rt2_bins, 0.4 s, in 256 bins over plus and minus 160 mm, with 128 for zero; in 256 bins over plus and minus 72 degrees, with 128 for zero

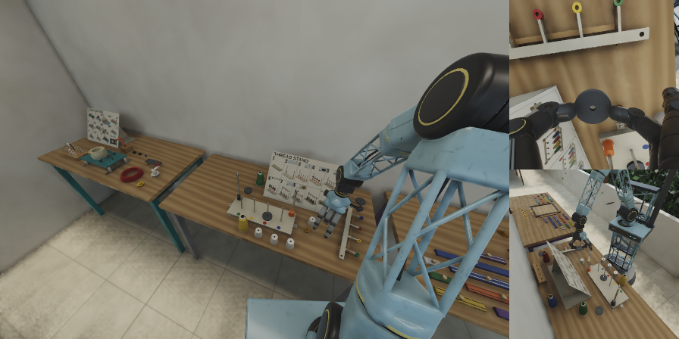R 550 -157 95, 1 0 -100, -78 63 -1, 44, tips 0 -37 159, 30 110 169, 0 31 160, -30 100 174. Base. Camera 25 207 827, 77 3 -64, 3 -100 0

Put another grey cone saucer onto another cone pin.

0 107 156 157 128 128 100 206 128 127 128 128 126 129 128 129 128 128 132 126 128 128 128
